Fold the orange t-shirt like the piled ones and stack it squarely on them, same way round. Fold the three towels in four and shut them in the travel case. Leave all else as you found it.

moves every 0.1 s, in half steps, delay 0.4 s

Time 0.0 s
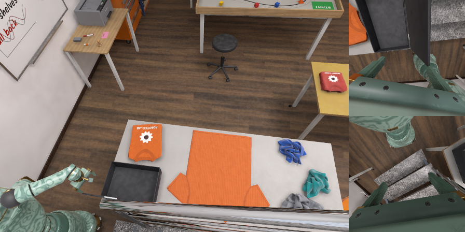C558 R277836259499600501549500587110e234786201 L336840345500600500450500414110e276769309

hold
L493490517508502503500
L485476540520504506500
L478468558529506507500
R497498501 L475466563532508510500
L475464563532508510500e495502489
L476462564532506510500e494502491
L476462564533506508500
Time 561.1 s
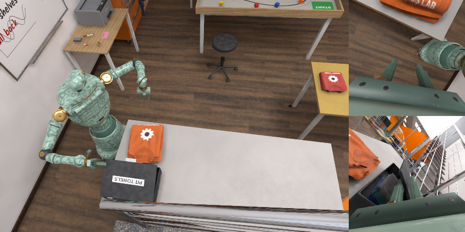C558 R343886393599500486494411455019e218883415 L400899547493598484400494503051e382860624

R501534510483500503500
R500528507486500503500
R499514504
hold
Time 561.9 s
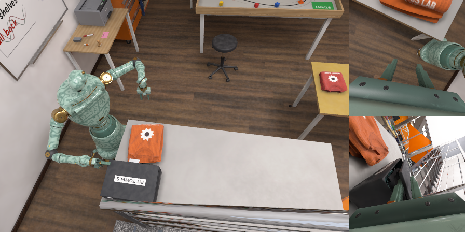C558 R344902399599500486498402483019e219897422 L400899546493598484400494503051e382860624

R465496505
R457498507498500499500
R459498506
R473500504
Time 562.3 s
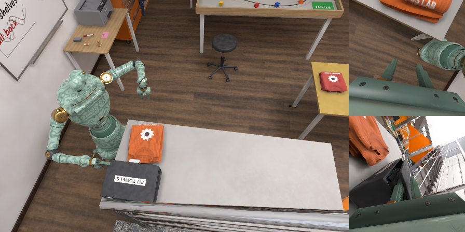C558 R344902399599500486498402482019e219897422 L400899546493598484400494503051e382860624

Re492508512
Re502514511
Re505518513
Re505526518
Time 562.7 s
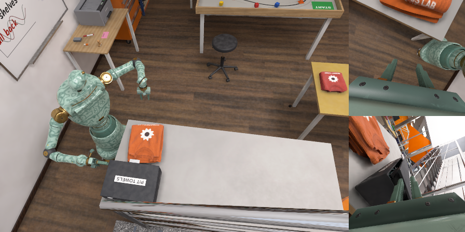C558 R336902400599500486497402483018e212899426 L400899547493598484400494503051e382860624

R499498502501500503481e507524519
R499492502501500510500e498488492
R497482501498498518500e493464474
R497478501495498521500e499476480
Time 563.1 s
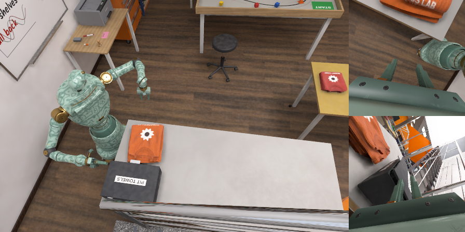C558 R335902400599500486497402483018e211901429 L400899547493598484400494503051e382859624

R497474498497500527500
R497470498497500529500
R496468499496500531500
R500472500498500532500
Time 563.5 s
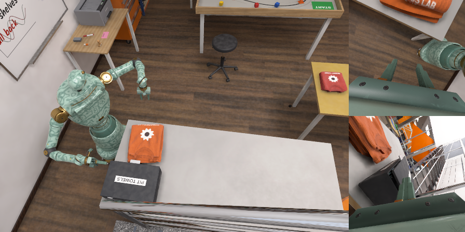C558 R335900401599506487504401483000e211900428 L400899547493598484400494503051e382859624

R518482498498498532500
R538492497499498531500
R551498496499498531500
R553498497499496531500
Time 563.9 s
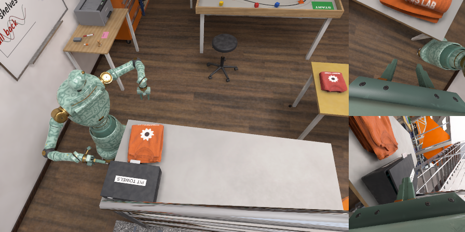C558 R335895401596526487524404486000e213895424 L400899547493598484400494503051e382859624

R553498497499496531500
R553498497499498531500
R553498497499498531500
R549500499500496529500
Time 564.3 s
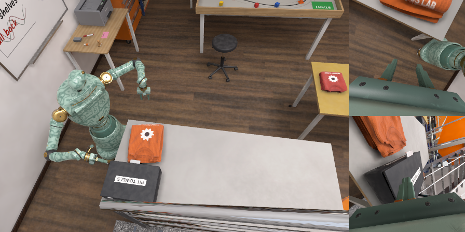C558 R341893400588547488545412487000e225889416 L400899546493598484400494503051e382859624

R532512500500498517500
R514526500
R504534498
R503536499
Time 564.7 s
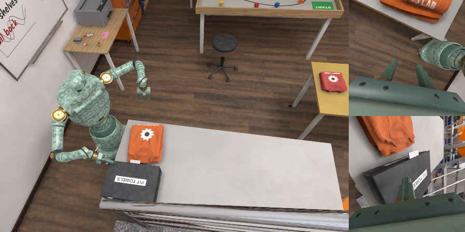C558 R353893399575565490564424489000e244882412 L400899546493598484400494503051e382859624

R504536501
R504534501
R503526499
R500520500
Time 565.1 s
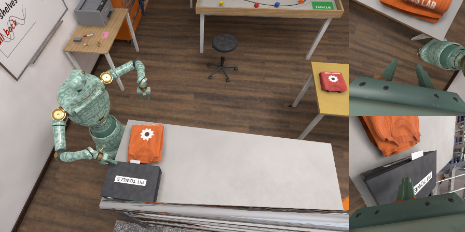C558 R358897399570571491570429490000e251881412 L400899546493598484400494503051e382859624

R499514502
R497514501
R497516501499500502500
R497518501
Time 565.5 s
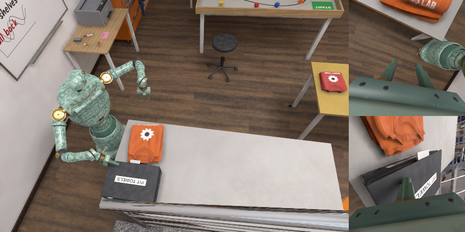C558 R359904399570571491570429490000e251884413 L400899547493598484400494503051e382859624

hold
hold
R498510499
hold
